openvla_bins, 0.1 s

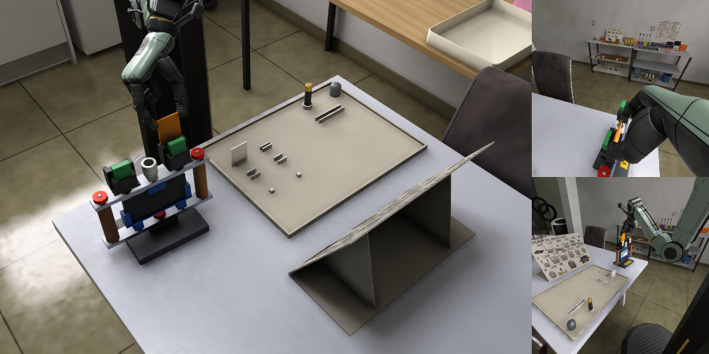R -204 -125 1118, 31 88 35, -80 45 -41, 29, tips 19 23 149, 19 87 150, 8 54 76, -13 52 67. Base. Camera 1778, 1 -70 -71

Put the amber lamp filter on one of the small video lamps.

128 129 129 128 128 128 31 128 128 128 128 128 128 128 128 128 128 128 128 128 128 128
